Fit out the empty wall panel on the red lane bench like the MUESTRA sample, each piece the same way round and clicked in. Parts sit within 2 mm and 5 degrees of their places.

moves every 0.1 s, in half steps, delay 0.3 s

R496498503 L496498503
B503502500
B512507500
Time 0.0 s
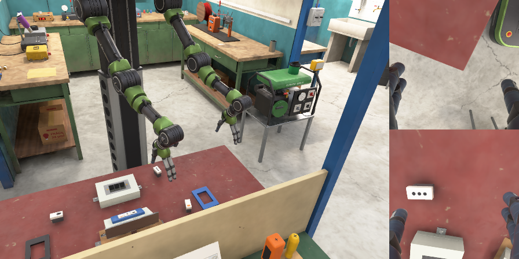C532 R475709492500600500568500427126t500425646i512574647m488574647e431623538 L555709567500600500432500573126t500575645i512426647m488426647e512623614

L500498502 B524514500
R506500501 B534520500
B540524500
B542525500
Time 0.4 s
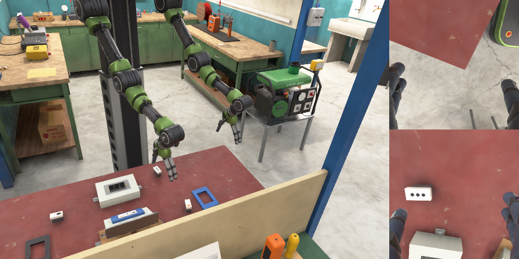C532 R478709490501600500568500427126t500425646i512574647m488574647e436622536 L559708566501600500432501573126t500575645i512426647m488426647e517623612

B541524500
B535520499
B526515499
B514508500
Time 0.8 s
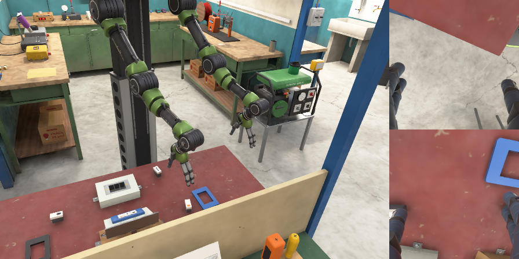C532 R500710484499600500568501427126t500425646i512574647m488574647e456622531 L581710559499600500432500573126t500575645i512426647m488426647e536623606

hold
hold
hold
hold
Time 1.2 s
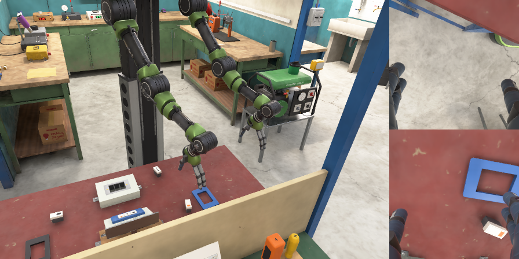C532 R507709482500600500568500427126t500425646i512574647m488574647e462624529 L588710557500600500432500573126t500575645i512426647m488426647e543624605

hold
hold
hold
hold
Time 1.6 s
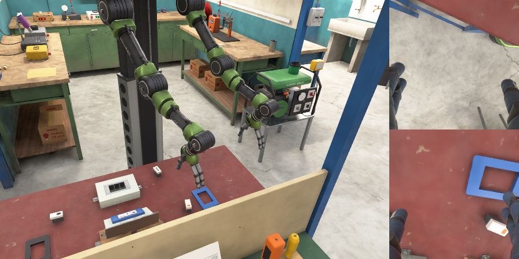C532 R506709482500600500568500427126t500425646i512574647m488574647e463623529 L587709557500600500432500573126t500575645i512426647m488426647e544623604

hold
R504490487495496495500t500504500i500496500m500496500
R516486468490490492500t500512500i500488500m500488500
R529482443483482487500
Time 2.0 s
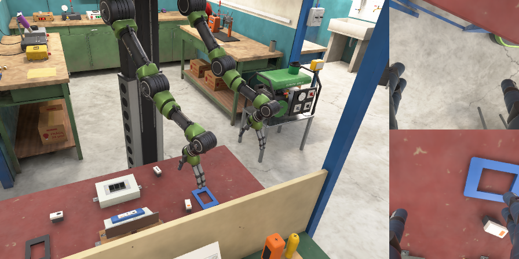C532 R507709482500600500568500427126t500425646i512574647m488574647e463623529 L587709557500600500432500573126t500575645i512426647m488426647e544623604

R532480426477478486500t500511499i500490499m500490499
R530480415472474483500t500511499i500490499m500490499
R523482412470474484500t500511500i500489500m500489500
R515486420472474483500t500512500i500488500m500488500
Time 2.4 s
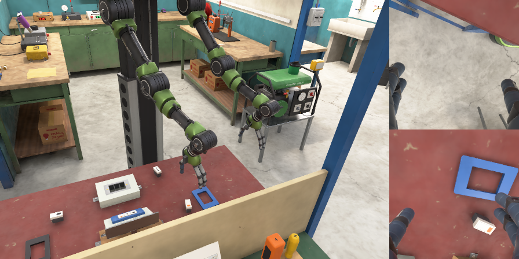C532 R511707473506599492574490433103t500439646i512559647m488559647e465620526 L587709557500600500432500573126t500575645i512426647m488426647e544623604

R507490431475474487500t500513500i500487500m500487500
R501494455479460496500t500512500i500488500m500488500
R499496476481442506500t500505500i500496500m500496500
R499498494479418516500t500517498i500487499m500487499
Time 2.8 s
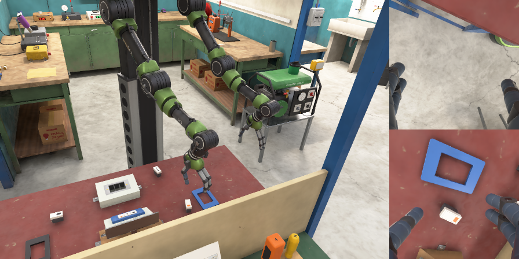C532 R514705461516597481580476445077t500452645i512547647m488547647e465618524 L587709557500600500432500573126t500575645i512426647m488426647e544623604

R498498500478402523500t500504500i500497500m500497500
R497496505476390525500t500515498i500488499m500488499
R497496505477386527500t500494501i500503501m500503501
R496496503475384529500
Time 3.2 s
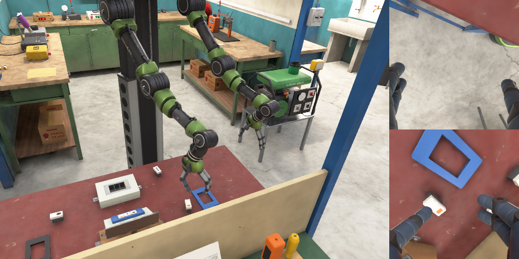C532 R514705458519596477595477481052t500466645i512536646m488536646e464622528 L587709557500600500432500573126t500575645i512426647m488426647e544623604

R496498503475384529500
R496498503475384529500
R496498503475384529500
R496498503475384527500
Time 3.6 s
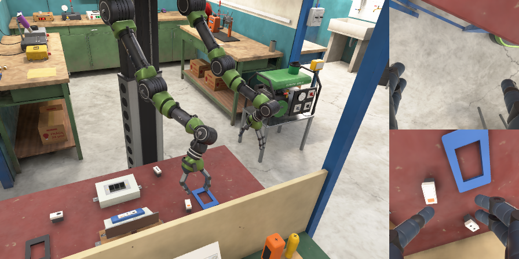C532 R514705458519596478587494549060t500461646i512538647m488538647e459631537 L587709557500600500432500573126t500575645i512426647m488426647e544623604

R496498503475384527500
R496498503476394525500
R496498499480406522500
R495498485492430520500
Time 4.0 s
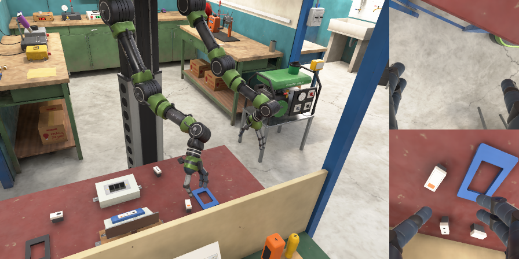C532 R514705458519596478542513590061t500461646i512538647m488538647e451638545 L587709557500600500432500573126t500575645i512426647m488426647e544623604

R494498469502452518500
R490500459512466520500
R484504458516472521500
R476506470521472522500
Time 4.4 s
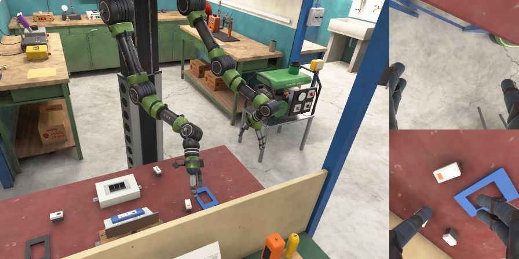C532 R514705456516597480506520598061t500461646i512538647m488538647e446640547 L587709557500600500432500573126t500575645i512426647m488426647e544623604

R467508486523472522500
R464506503522476520500
R466508515518480517500
R474512515
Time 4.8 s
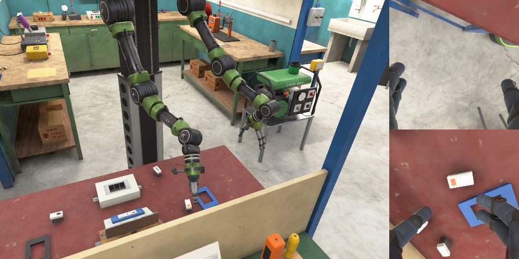C532 R511707451507599491489509599061t500461646i512538647m488538647e450636539 L587709557500600500432500573126t500575645i512426647m488426647e544623604

R486516511
R493514507
hold
R498502502
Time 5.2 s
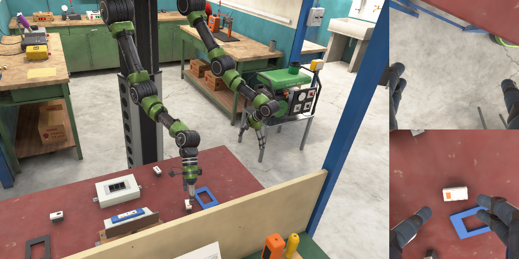C532 R506709453500600499480501598061t500461646i512538647m488538647e449635537 L587709557500600500432500573126t500575645i512426647m488426647e544623604

hold
hold
hold
hold
hold
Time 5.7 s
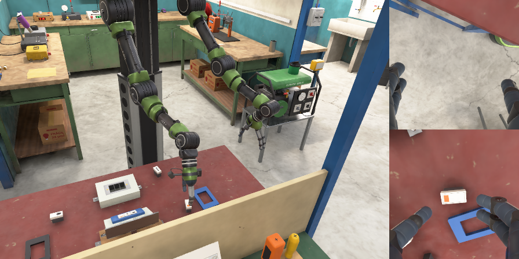C532 R506710453500600499480501598061t500461646i512538647m488538647e450635537 L587709557500600500432500573126t500575645i512426647m488426647e544623604

R496496503
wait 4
R498518500502498500500
R498536498
R497550496t500505499i500496499m500496499
R498552498t500502500i500498500m500498500
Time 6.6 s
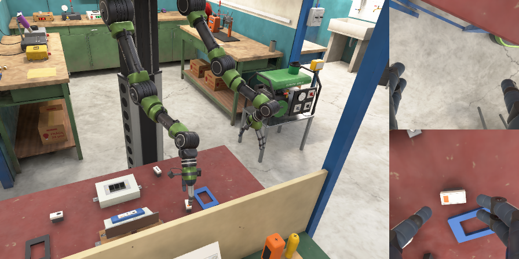C532 R506710453500600500480500598061t500461646i512538647m488538647e449635537 L587709557500600500432500573126t500575645i512426647m488426647e544623604

R498544500500500500500t500507499i500494499m500494499
R496534503t500499500i500499500m500499500
Rt500499500i500501500m500501500
Ri500502500m500502500
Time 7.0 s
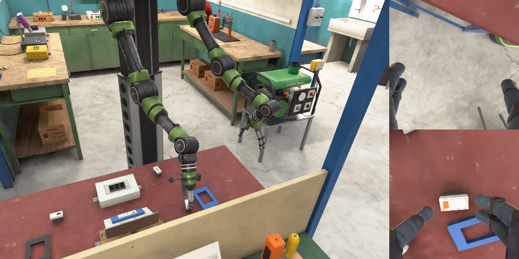C532 R506717453500600501479499598056t500463645i512536647m488536647e451633534 L587709557500600500432500573126t500575645i512426647m488426647e544623604

hold
Rt500504500i500496500m500496500
R498498502t500505500i500495500m500495500
Ri500495500m500495500
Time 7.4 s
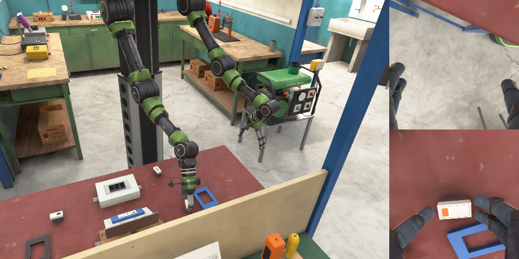C532 R505721453500600500479500598055t500463645i512536646m488536646e452632533 L587709557500600500432500573126t500575645i512426647m488426647e544623604

Rt500505500i500495500m500495500
Ri500497500m500497500
Rt500513497i500490498m500490498
R498496502t500520494i500484496m500484496
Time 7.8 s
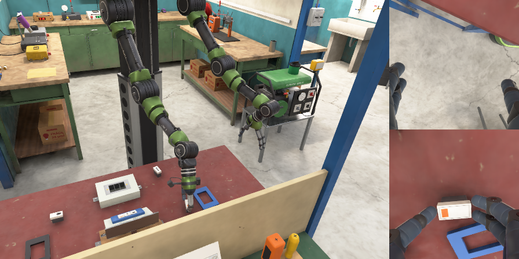C532 R506721453500600500479500598045t500469645i512531647m488531647e452632533 L587709557500600500432500573126t500575645i512426647m488426647e544623604

R498488502t500517494i500486496m500486496
R498476502t500515496i500487497m500487497
R498458502t500512497i500489498m500489498
R497444505t500511498
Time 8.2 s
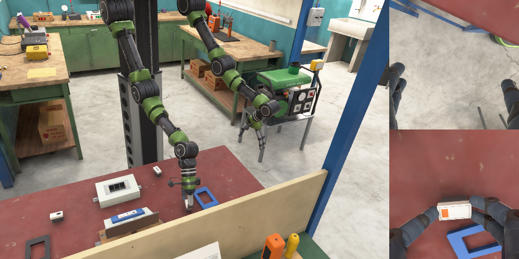C532 R506720453500600500479500598039t500472644i512529646m488529646e452632533 L587709557500600500432500573126t500575645i512426647m488426647e544623604

R498450502t500510498i500490498m500490498
Rt500509498i500491498m500491498
Rt500509498i500492498m500492498
R498494502t500508498i500493498m500493498
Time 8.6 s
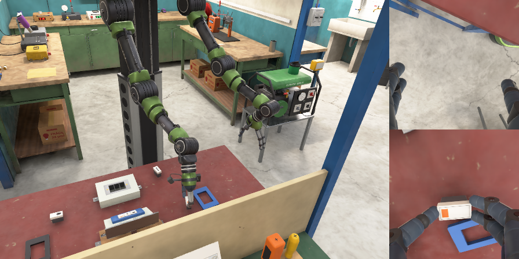C532 R505714453500600500479500598040t500471645i512528647m488528647e450634536 L587709557500600500432500573126t500575645i512426647m488426647e544623604

Rm500493499
Ri500493499
R498496500500502500500
R494488491500510500500
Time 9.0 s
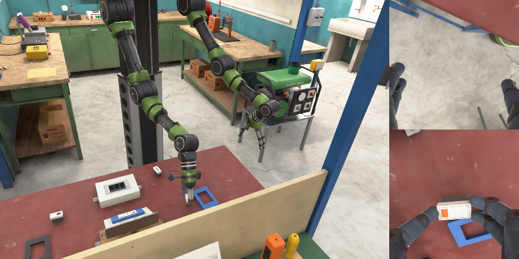C532 R506712453500600500480500598040t500471645i512529646m488529647e450634536 L587709557500600500432500573126t500575645i512426647m488426647e544623604

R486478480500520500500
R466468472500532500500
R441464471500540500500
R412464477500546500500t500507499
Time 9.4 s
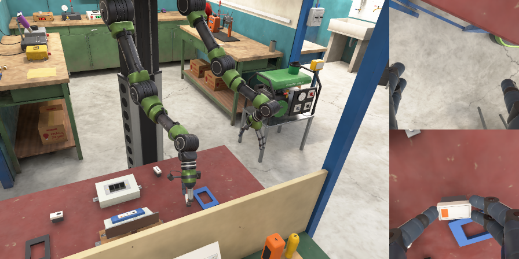C532 R505711452500600500483500599041t500471645i512529647m488529647e450634535 L587709557500600500432500573126t500575645i512426647m488426647e544623604

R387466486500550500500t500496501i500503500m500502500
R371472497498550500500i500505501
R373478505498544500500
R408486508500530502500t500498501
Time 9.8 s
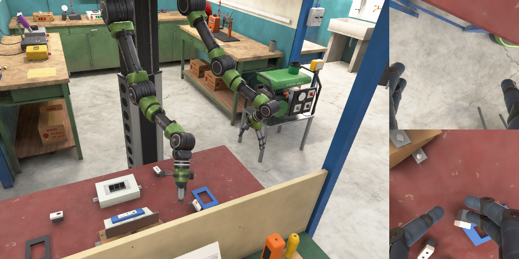C532 R492705447501600501509499600033t500475644i512524646m488525646e446635536 L587709557500600500432500573126t500575645i512426647m488426647e544623604

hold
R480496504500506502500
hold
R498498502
